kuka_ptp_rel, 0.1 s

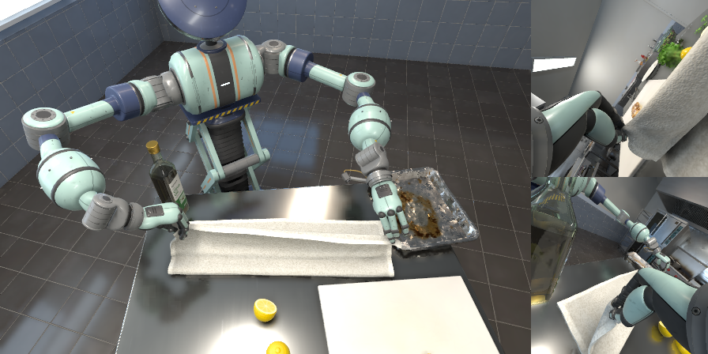R joints -55 115 47 89 152 -67 -83, 506 -331 121, 1 18 -98, 8 98 18, 0, tips 20 37 125, 22 53 126, 5 47 126, -13 47 122. L joints 85 31 -87 70 35 -26 32, 814 139 120, 63 2 -78, -66 54 -52, 0, tips 15 -40 124, 21 -55 126, 6 -42 123, -13 -47 121. Torso joints 379. Camera 1081 -341 842, -62 30 -72, 48 87 -5

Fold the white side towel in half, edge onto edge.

R: PTP_REL {A1 -0.10, A2 -0.86, A3 -0.47, A4 1.99, A5 -0.72, A6 1.47, A7 0.23}
L: PTP_REL {A1 -1.94, A2 1.06, A3 1.56, A4 1.77, A5 -2.63, A6 -0.32, A7 1.48}
